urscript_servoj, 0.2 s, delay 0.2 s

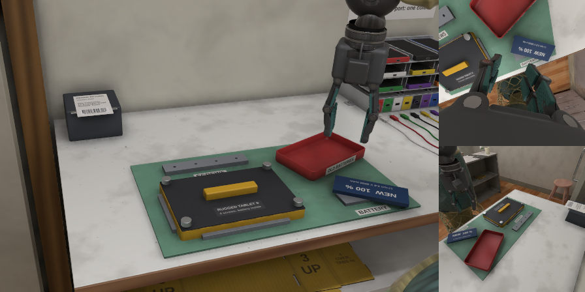R joints 152 40 43 117 -50 -76 91, 599 -192 161, 0 -1 -100, -64 -77 1, 50. Torso joints 393. Camera -31 285 513, 82 -31 -47, -33 -94 5
servoj([2.6612, 0.7064, 0.7501, 2.0399, -0.8710, -1.3186, 1.5894])
rq_move(142)
set_torso([0.393])

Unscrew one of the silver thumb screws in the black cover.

servoj([2.6744, 0.5438, 0.7645, 2.0627, -0.7631, -1.1957, 1.9713])
